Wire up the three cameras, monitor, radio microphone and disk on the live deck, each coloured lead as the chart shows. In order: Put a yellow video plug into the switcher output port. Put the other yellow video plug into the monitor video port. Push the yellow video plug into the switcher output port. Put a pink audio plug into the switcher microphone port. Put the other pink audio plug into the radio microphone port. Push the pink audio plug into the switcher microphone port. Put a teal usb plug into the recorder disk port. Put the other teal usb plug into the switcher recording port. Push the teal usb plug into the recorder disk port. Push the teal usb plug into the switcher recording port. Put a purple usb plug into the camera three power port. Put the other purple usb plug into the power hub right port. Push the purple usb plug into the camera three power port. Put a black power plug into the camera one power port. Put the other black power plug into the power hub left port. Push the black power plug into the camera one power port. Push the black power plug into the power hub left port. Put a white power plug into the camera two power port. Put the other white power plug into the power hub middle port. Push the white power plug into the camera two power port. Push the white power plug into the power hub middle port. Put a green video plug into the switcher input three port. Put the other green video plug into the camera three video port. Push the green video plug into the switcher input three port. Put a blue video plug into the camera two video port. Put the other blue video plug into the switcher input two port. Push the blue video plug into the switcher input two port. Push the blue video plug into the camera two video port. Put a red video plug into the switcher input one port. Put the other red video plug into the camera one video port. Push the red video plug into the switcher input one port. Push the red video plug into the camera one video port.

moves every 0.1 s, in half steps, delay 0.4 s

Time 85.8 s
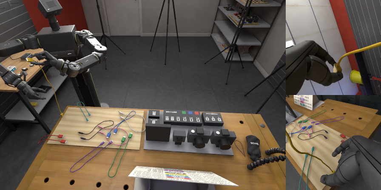C543 R327673446559569543532529410031t513509605i513569605m505536563r492534556l483533550e235619493 L350600433426479436534571438007t514474604i513447605m505463553r491464547l482465543e418634514

R480446488452530508500e476504516
R486438486454528500500e478506514
R490440486458524496500e486502510
R494448490468518494500
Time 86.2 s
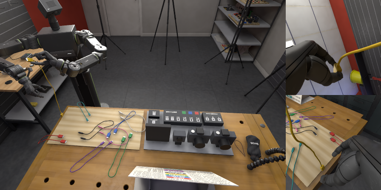C543 R322672449548583527520519404031t513509605i513569605m505536563r492534556l483533550e230620495 L350600433426479436534571438007t514474604i513447605m505463553r491464547l482465543e418634514

R496466494478512494500
hold
R500492502
hold
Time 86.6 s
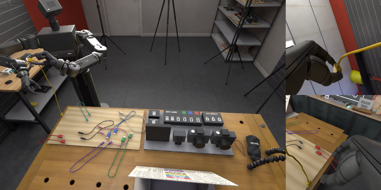C543 R319662445550587496504493400031t513509605i513569605m505536563r492534556l483533550e226620498 L350600433426479436534571438007t514474604i513447605m505463553r491464547l482465543e418634514

hold
hold
R506528502504500502500
R514560500506500504500
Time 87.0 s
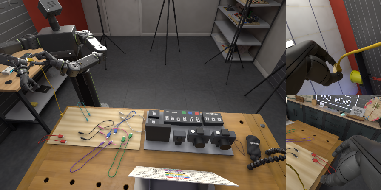C543 R319660445551585490501488401031t513509605i513569605m505536563r492534556l483533550e225621498 L350600433426479436534571438007t514474604i513447605m505463553r491464547l482465543e418635514

R522602498510500506500
R530630496512500506500e544556466 L500500502
R534650496514502506500e552564466 Le496498498
R536658498514502506500e560570466
R536660498512502506500e564578470
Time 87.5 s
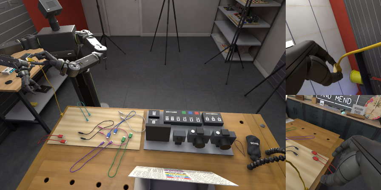C543 R320665445550586492501490400031t513509605i513569605m505536563r492534556l483533550e226622497 L350600433426479436534571438007t514474604i513447605m505463553r491464547l482465543e418635514

R538656498512502506500e568580475 Lt500481493
R538638500e566574481
R538612502
R528572504502500502500
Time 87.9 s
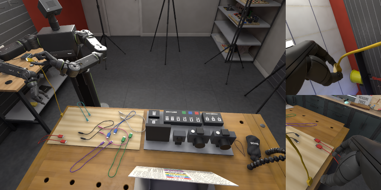C543 R325688444547588499501498400031t513509605i513569605m505536563r492534556l483533550e233631492 L350601433426479436534571438007t514474604i513447605m505463553r491464547l482465543e418634514

hold
hold
hold
Lt503482494
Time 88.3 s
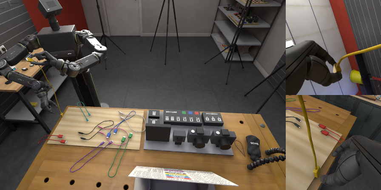C543 R332711443545589503500503400031t513509605i513569605m505536563r492534556l483533550e245644489 L350600433426479436534571438007t512474604i513447605m505463553r491464547l482465543e418634514

hold
hold
hold
hold
hold
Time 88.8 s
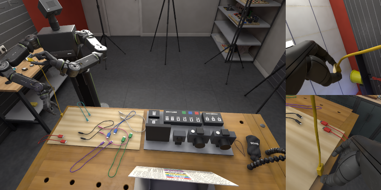C543 R333713444544590503501503400031t513509605i513569605m505536563r492534556l483533550e246645489 L350600433426479436534571438007t512474604i513447605m505463553r491464547l482465543e418634514

hold
hold
hold
hold
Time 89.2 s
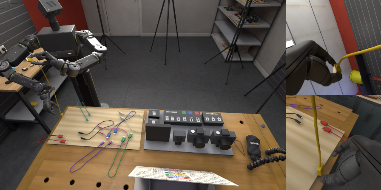C543 R333713444544590503500503400031t513509605i513569605m505536563r492534556l483533550e246645489 L350600433426479436534571438007t512474604i513447605m505463553r491464547l482465543e418634514

Lt504481493
hold
hold
hold
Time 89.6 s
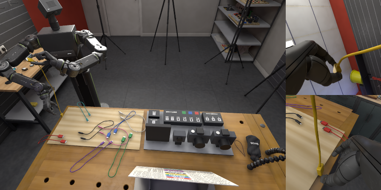C543 R333713444544590503500503400031t513509605i513569605m505536563r492534556l483533550e246645489 L350600433426479436534571438007t512474604i513447605m505463553r491464547l482465543e418634514

hold
hold
hold
hold
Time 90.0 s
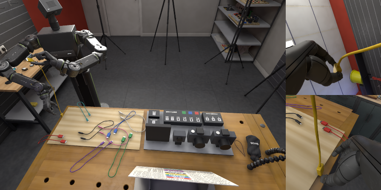C543 R333713444544590503500503400031t513509605i513569605m505536563r492534556l483533550e246645489 L350600433426479436534571438007t514474604i513447605m505463553r491464547l482465543e418634514

hold
hold
Lt501481493
hold
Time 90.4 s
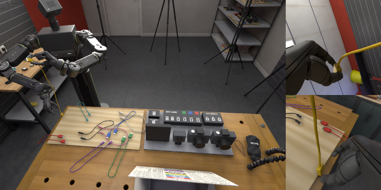C543 R333713444544590503500503400031t513509605i513569605m505536563r492534556l483533550e246645489 L350600433426479436534571438007t514474604i513447605m505463553r491464547l482465543e418634514

hold
hold
hold
hold
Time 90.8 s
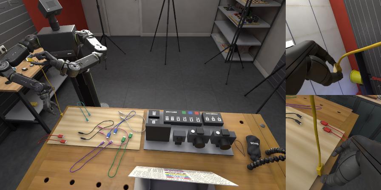C543 R333713444544590503500503400031t513509605i513569605m505536563r492534556l483533550e246645489 L350600433426479436534571438007t514474604i513447605m505463553r491464547l482465543e418634514

hold
hold
hold
hold
